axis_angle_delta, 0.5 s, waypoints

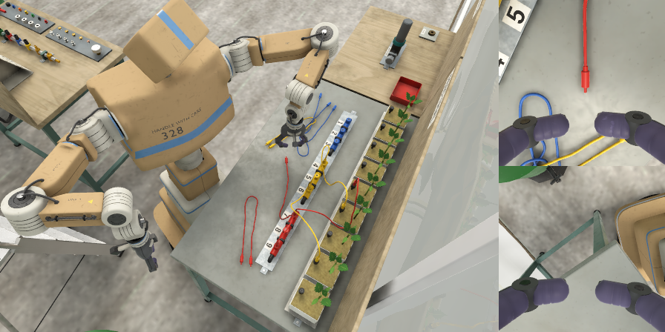R 363 -333 1036, 7 1 -100, -94 34 -7, 19, tips 0 -18 130, 0 18 130. L 286 322 963, -1 0 -100, -59 -81 0, 18, tips 0 17 130, 0 -17 131. Base. Camera 790 -292 2083, -41 33 -85, 62 78 0

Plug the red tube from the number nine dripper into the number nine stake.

right position: -0.1 0.6 0.2; rotation: -0.82 0.46 0.35 0.2; thumb: 0.0 0.0 0.0; index: 0.0 0.0 0.0
left position: -0.1 0.6 -0.2; rotation: -0.90 -0.33 0.27 0.3; gripper: 1.8; index: 0.0 0.0 0.0
base: 0.1 -1.1 -1.2
